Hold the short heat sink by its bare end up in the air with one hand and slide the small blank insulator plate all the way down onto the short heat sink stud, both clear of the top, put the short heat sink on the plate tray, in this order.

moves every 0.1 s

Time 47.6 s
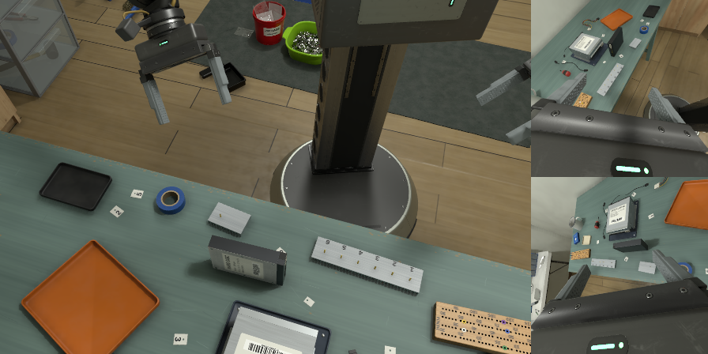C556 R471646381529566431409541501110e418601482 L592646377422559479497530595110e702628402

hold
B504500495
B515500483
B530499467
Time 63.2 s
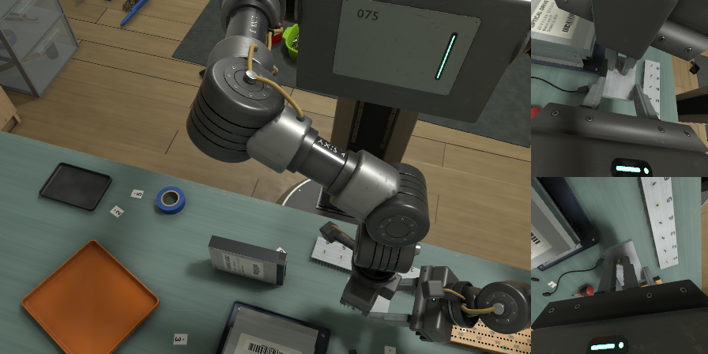C556 R540701321500600500550500586013e490608348 L547702320428564526535500594049e657656320

R500500500 L500500500
hold
hold
hold
hold
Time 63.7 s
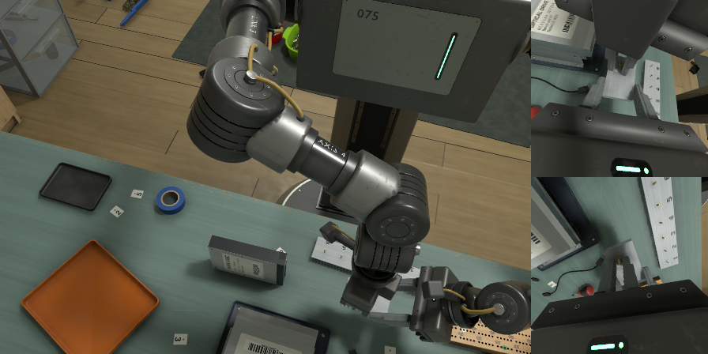C556 R540701321500600500550500586013e490608348 L547702320428564527535500594049e657656320

hold
R500499501500500500510
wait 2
R499500500
hold
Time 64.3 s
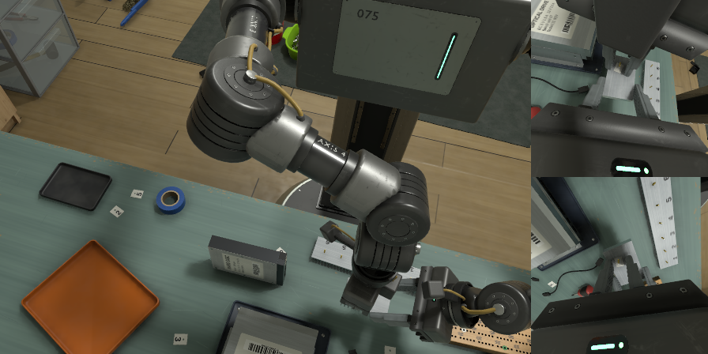C556 R540701321500600500550500586023e490608348 L547702320428564527535500594049e657656320

R500497500
R500492500
R494482502499499500500
R485473505499498500500 L500499501
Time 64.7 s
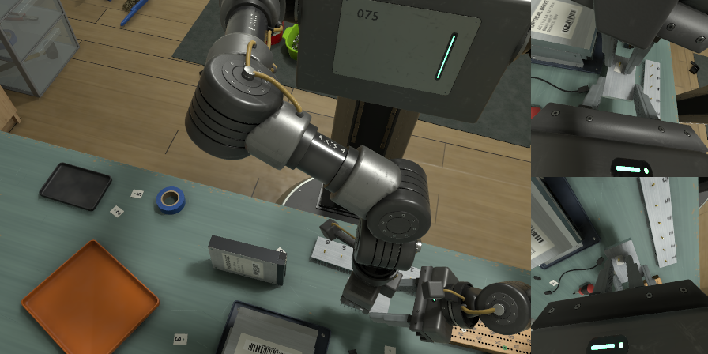C556 R539698321500600500550500587023e489606349 L547702320428564527535500594049e657656320

R469468508496494501500
R453469510492489501500
R441472511488484502500e440472525 L495497499500498500500
R436475510486480502500e435474532 L488493498500496500500
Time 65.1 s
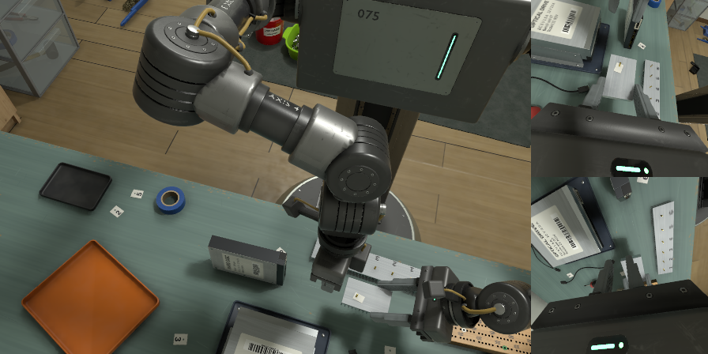C556 R523686325499599490538510592023e472595355 L547702320428564526534500594049e656656320

R435476510484478503500e433478539 L476486495500492500500
R434476510484477503500e429484546 L463479492500488500500
R434477510484478504500e428491553 L452474490500484500500
R434477510485478504506e431499559 L447473489500482500500
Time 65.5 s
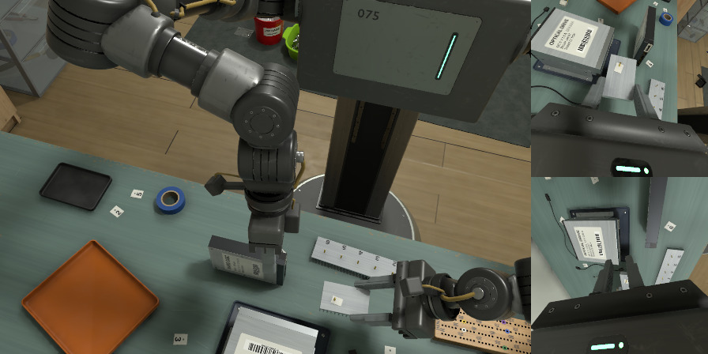C556 R501677328501596471512529595023e445589373 L537696318425564518523500597049e647655317

R433481511487478509500e442503558 L444479488500481500500
R433485511491480515513e455503551 L442485487499481500500
R434491511495482522500e471500539 L441492487499481500500
R433493511497483526507e479500533 L440495486500481500500
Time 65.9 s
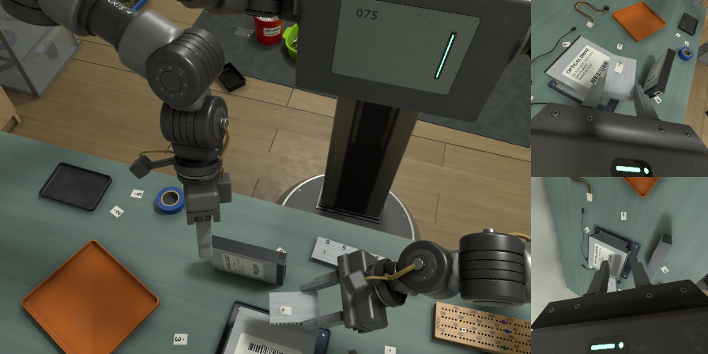C556 R472670333496590456477542587036e425590393 L512688313424565496495500600049e626653313

R432495512498483529500e483500530 L439497486500481500500
R431494512498484529508e486495531 L439496486499481500500
R430494512498484530500e485499532 L440497487499481500500
R432493512498484530507e481509535 L444497488499481500500
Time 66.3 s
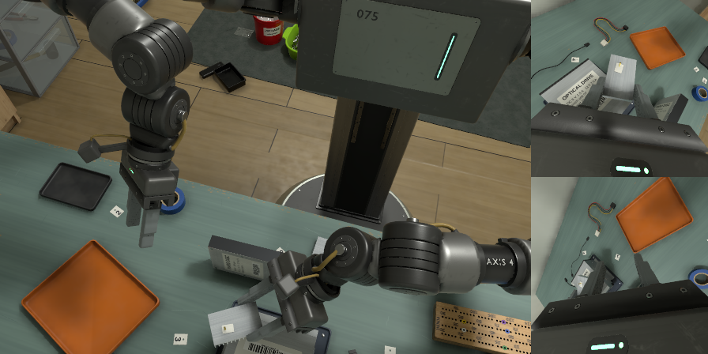C556 R445668337474582449443529577051e419589406 L488687307427565478471500596049e600651315

R435494512498484529500e478519540 L455498490500485500500
R436493511498485528500 L468498493500489500500
R447494509499488523500 L483499495499494501500
R462495506499491517500
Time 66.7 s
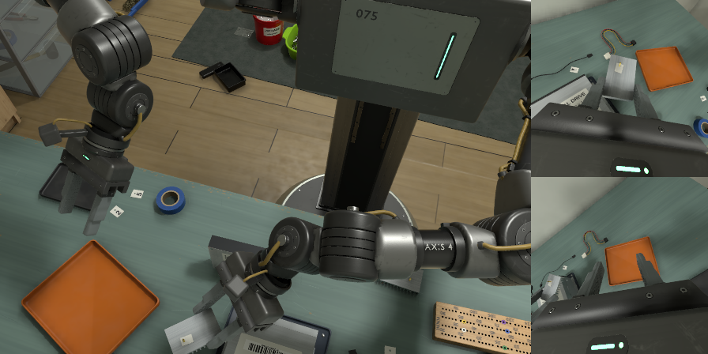C556 R421666342458569441423507563058e410599423 L474686304432565466456500590049e584648320

R480497503499495510500 L500500499
R493498500499498505503 L502500499500500500500
L501500500
hold
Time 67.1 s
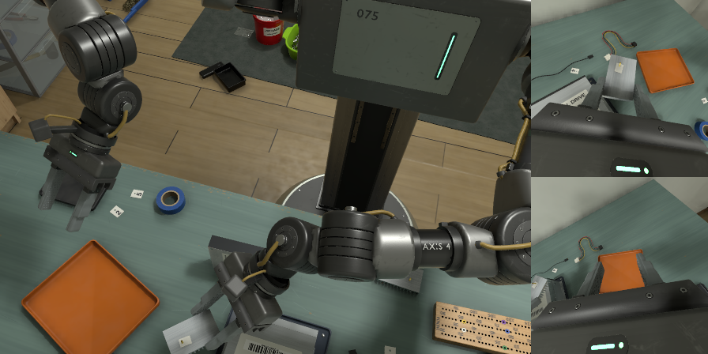C556 R416665342454564438419500559061e408603428 L474686304432564466455500590049e584649320

hold
hold
hold
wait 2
B500500499
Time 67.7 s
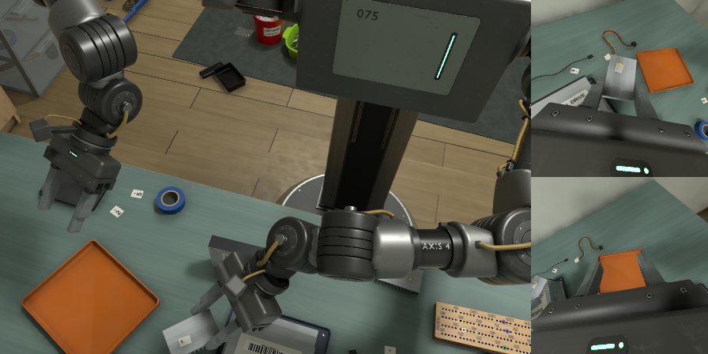C556 R416665342454564438419500559061e408603428 L474686304432565466456500590049e584649320

B501500492
B503500481
R499500501 L499499501 B506500469
R498501502 B508500459
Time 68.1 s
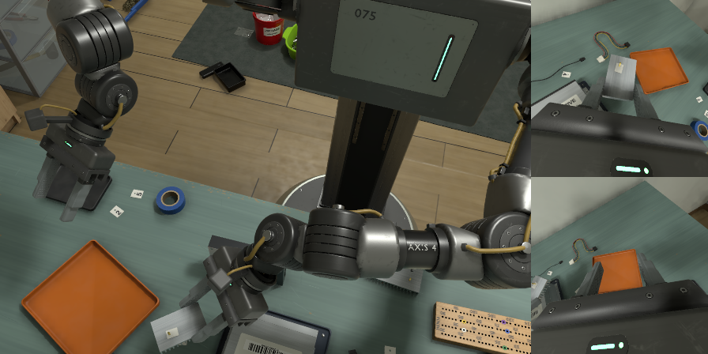C556 R411665349451564441423500564061e407603435 L467686308430564470460500592049e577649318

L498500501 B509500450
B510500442
R501499501 L500499501 B511499433
L500499501 B512499427
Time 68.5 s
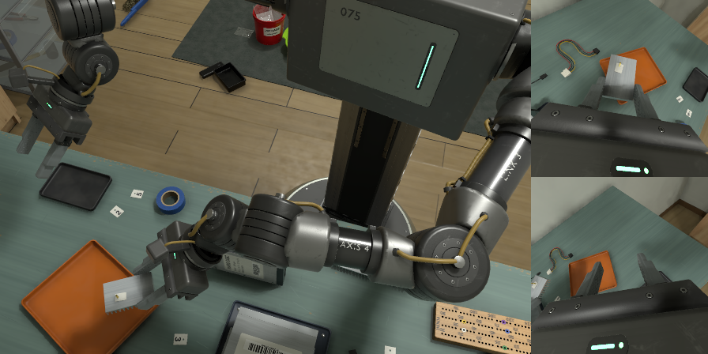C556 R395665374441564450435500576061e407603460 L443686323426564482477500597049e554648314

R499500502 B513499424
B513499422
B513499423
B513499424
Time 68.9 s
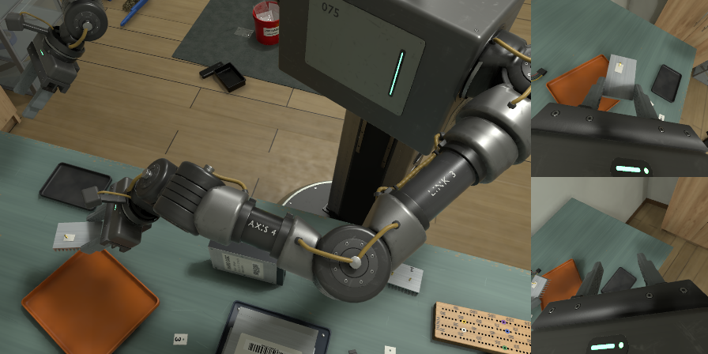C556 R382665410432564465454500589061e414603491 L417687349424565500500500600049e524648315

B512499427
B511499433
B509499439
R501499499 B508499447
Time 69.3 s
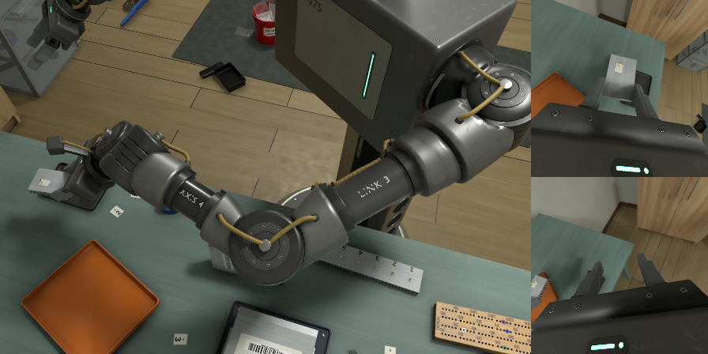C556 R378665442426564479473500596061e425603515 L401686376425565515520500598049e498648322

B507499456
L501499499 B505499468
R500500498 L501500498 B502499481
B500499491
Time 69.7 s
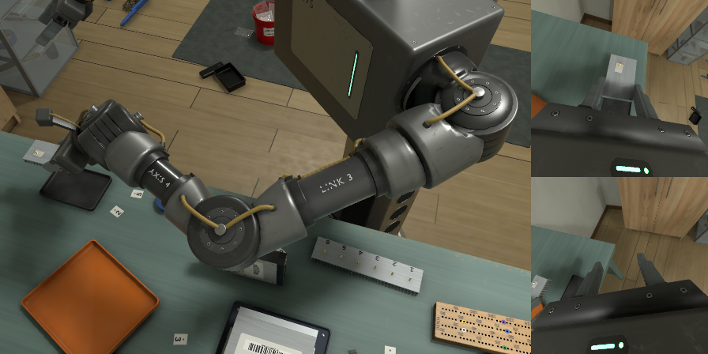C556 R379665458424564486482500598061e432603526 L395687390427565522529500596049e486648326

R501499497 L502499497
L501499498
hold
hold
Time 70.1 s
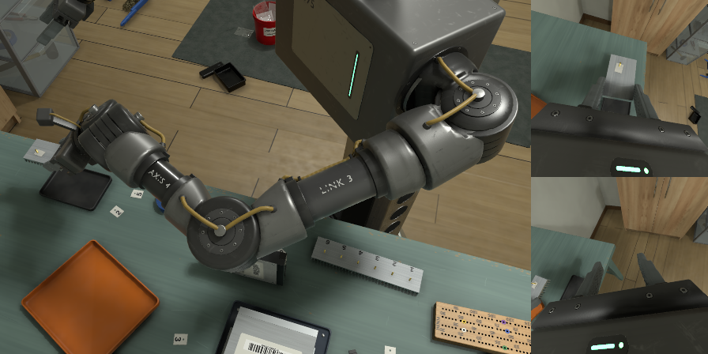C556 R379665458424564487482500598061e433603526 L395686390427564522529500596049e486649326

R500500501
hold
hold
hold
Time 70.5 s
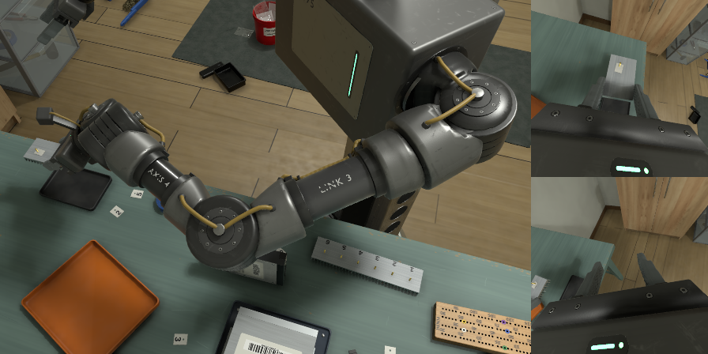C556 R379665459424564487483500598061e433603526 L395686391427565522530500596049e486649326

hold
L500506501 B500500500
L500514502
L500529505
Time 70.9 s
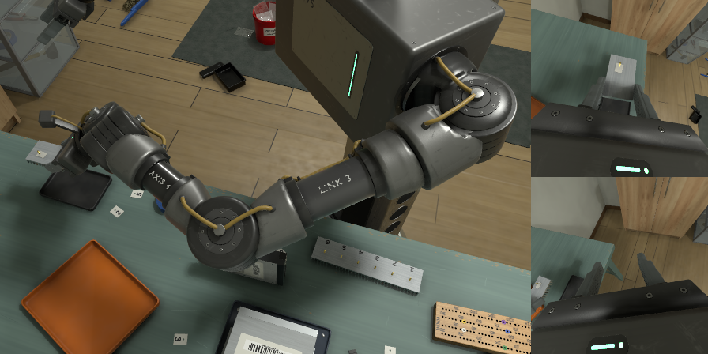C556 R379665459424564487483500598061e433603526 L395690391427565522530500595049e486650327

L499540507500501501500
L499548508
L499546507501501501500
L499537506
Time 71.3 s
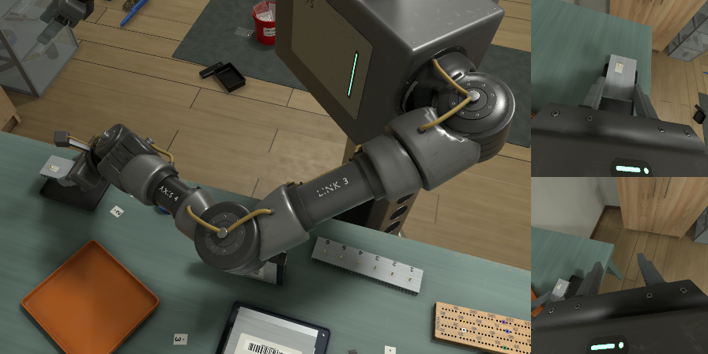C556 R379665459424564487483500598061e433603526 L394708394427564524531500595049e488659330

L500525504500501500500
L500511502
hold
hold
hold
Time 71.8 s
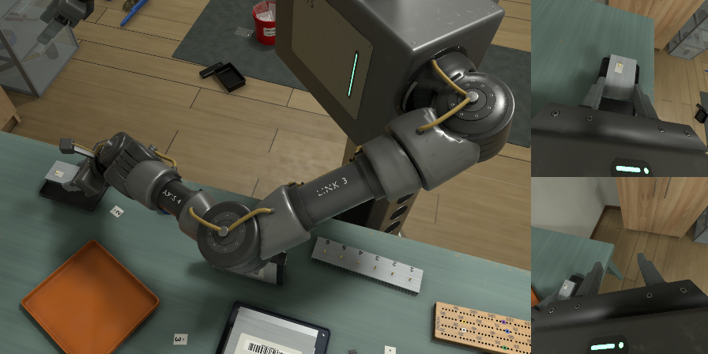C556 R379665459424564487483500598061e433603526 L394712395427564524532500595049e489662331

L501505500
L501512500
L500519500
L500522500501500501500
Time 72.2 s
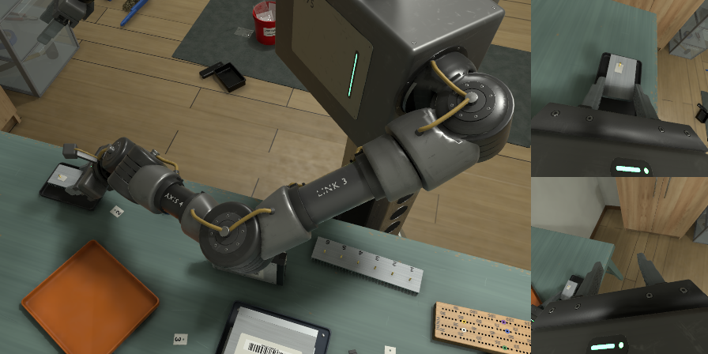C556 R379665459424564487483500598061e433603526 L394717395427564524532500595049e489664332

L500519500
L501513500
L501507500
L500503499
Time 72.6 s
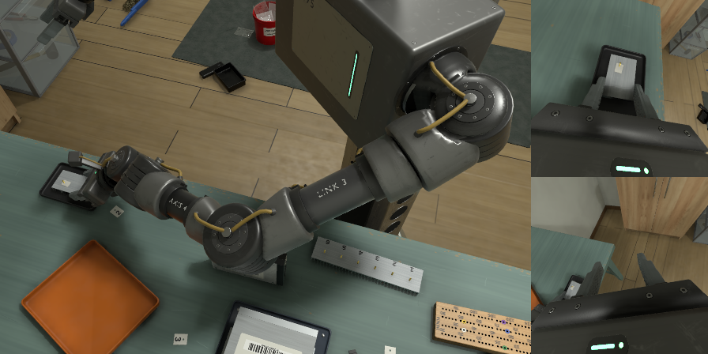C556 R379665459424564487483500598061e433603526 L394722395427564524532500595049e490667333

hold
L500502499
hold
hold
L500500500500500500500
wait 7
L500500500500500500510
hold
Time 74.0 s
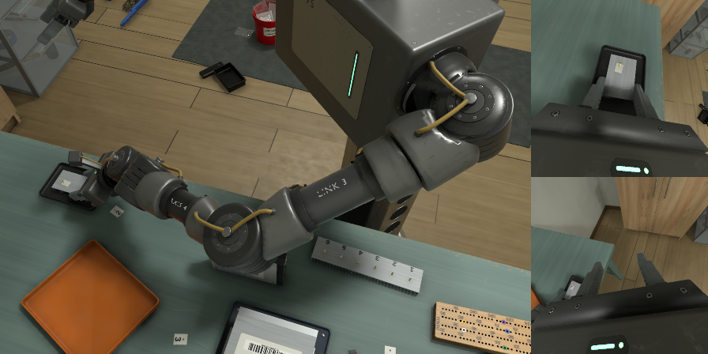C556 R379665459424564487483500598061e433603526 L394722395427563524532500595049e490667333

hold
hold
L500499500
L501496499
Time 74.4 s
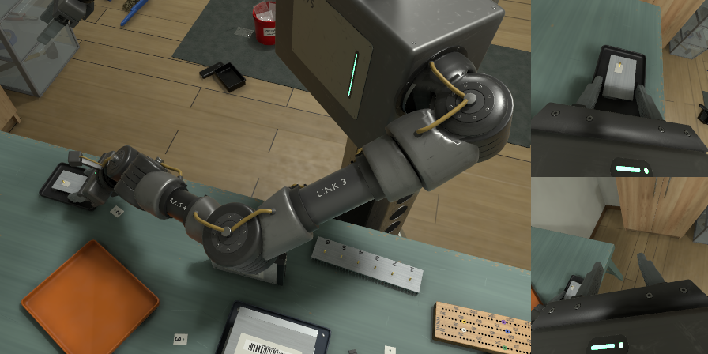C556 R379665459424564487483500598061e433603526 L394722395427564524532500595059e490667334

L503490498500500500503
L508477496
L514464495500500500509
L522454493
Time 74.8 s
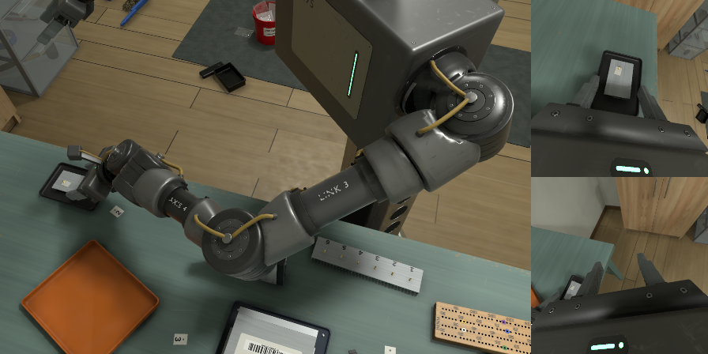C556 R379665459424564487483500598061e433603526 L397714394427564524532500595071e490664329

L526452491500500500504
L523460492
L515472495
L507486498
